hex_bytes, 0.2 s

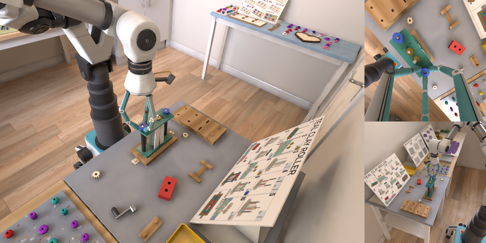R -82 483 470, -1 100 -1, -28 -2 -96, 19, tips 0 -17 198, 14 8 199, -14 7 199. Base. Camera 637, 7 69 72, 100 -10 0

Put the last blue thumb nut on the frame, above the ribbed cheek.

7F78068018007E2C69F8E800800800800800800800800800800800800
